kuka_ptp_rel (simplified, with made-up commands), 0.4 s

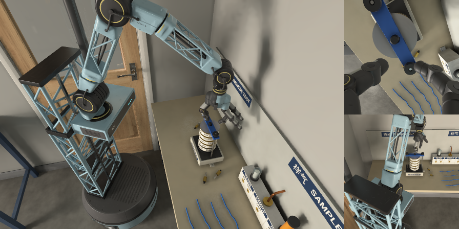R joints -1 23 9 106 -5 51 15, 670 90 318, -1 0 -100, 100 -4 -1, 42, tips 0 -34 176, 30 125 157, 0 31 178, -30 125 157. Torso joints 569. Base. Camera 689 -664 1093, -21 67 -71, 96 28 -2

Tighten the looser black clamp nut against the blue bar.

PTP_REL {A1 8.07, A2 3.07, A3 6.83, A4 -0.97, A5 -4.21, A6 -1.34, A7 -35.22}
GRIP(41.9)
